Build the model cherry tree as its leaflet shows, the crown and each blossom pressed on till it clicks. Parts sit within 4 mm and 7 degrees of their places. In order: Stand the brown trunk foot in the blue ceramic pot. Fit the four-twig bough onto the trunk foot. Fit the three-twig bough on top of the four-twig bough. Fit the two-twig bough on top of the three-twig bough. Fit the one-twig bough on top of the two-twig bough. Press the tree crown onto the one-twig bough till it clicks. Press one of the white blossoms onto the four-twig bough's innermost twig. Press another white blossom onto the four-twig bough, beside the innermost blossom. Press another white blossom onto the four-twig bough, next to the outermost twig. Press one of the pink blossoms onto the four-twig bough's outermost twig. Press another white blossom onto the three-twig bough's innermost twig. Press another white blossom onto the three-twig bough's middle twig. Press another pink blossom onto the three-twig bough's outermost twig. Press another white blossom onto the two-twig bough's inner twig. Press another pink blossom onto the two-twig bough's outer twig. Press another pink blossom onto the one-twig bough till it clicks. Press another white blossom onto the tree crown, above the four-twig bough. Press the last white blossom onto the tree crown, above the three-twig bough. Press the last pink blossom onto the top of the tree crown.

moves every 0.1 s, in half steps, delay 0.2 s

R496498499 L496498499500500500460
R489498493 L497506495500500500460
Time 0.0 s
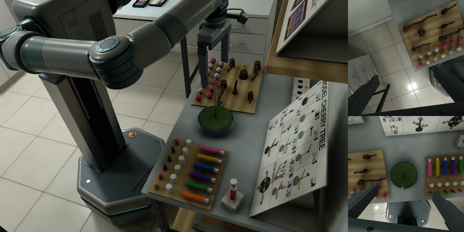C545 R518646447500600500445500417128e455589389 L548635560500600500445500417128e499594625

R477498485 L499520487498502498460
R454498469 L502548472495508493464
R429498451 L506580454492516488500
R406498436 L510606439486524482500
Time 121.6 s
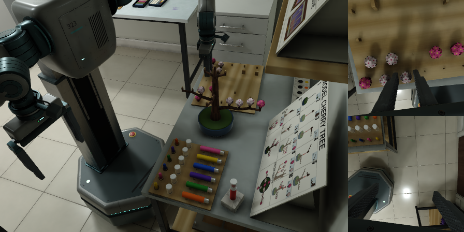C545 R407646367500600500445500417128e329599342 L517710531500600500468500405025e516607608

L498498500
L498486500
L498472498
L495452487
L491438469
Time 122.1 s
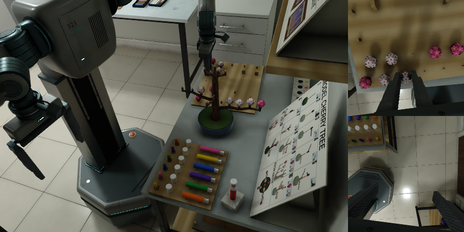C545 R407646367500600500445500417128e329599342 L517708531500600500468500405025e516607609

L483422437
L476408406500502500500e554460416
L467402382e568450382
L462402368500504500500e570440362
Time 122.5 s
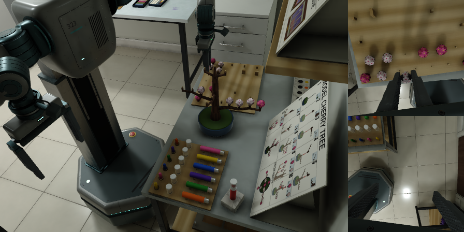C545 R407646367500600500445500417128e329599342 L516699524500600500469500405025e517605606

L457406361e565438347
L456412357500504502500e555440336
L454416356e542438333
L455418355498504502500e527438334
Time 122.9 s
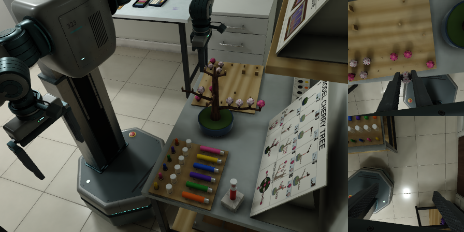C545 R407646367500600500445500417128e329599342 L510683502501600501467501406025e529595585

L454418356
L454420360
L458426376498502500500
L464438396
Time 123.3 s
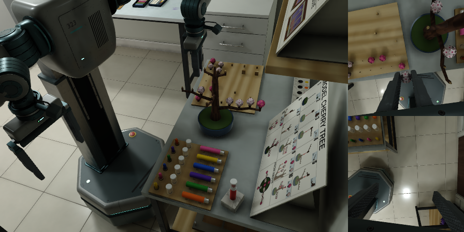C545 R407646367500600500445500417128e329599342 L503669478500600501465501406025e535585557

L475456427
L484472451498502502500
L491484475
hold
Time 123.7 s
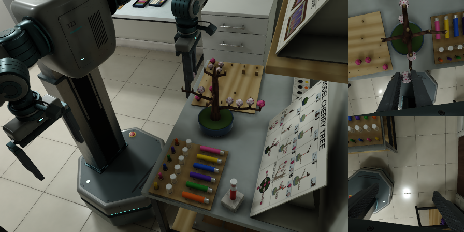C545 R407646367500600500445500417128e328599342 L497659459500600501464501407025e534577535

hold
hold
hold
hold
L501500504
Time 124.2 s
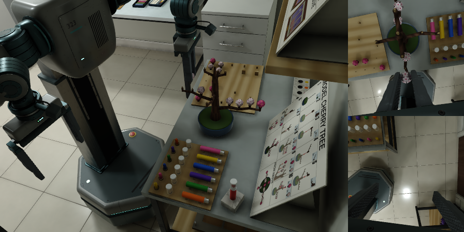C545 R407646367500600500445500417128e328599342 L497658458500600500464500407025e534576534

hold
L501500506
hold
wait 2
L500510502
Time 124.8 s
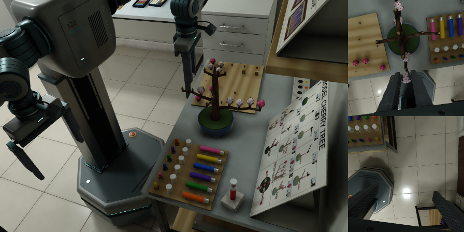C545 R407646367500600500445500417128e328599342 L497658458500600500464500407025e534577534

L500520502
L502530502e502512492
L502532502500500498500e502512490
L502534502
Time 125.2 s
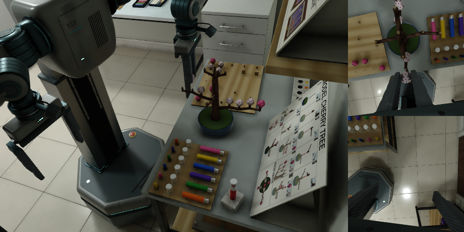C545 R407646367500600500445500417128e328599342 L497660458500600500464500407025e534578534

L500532502
L500526502
L500520502
L500514502
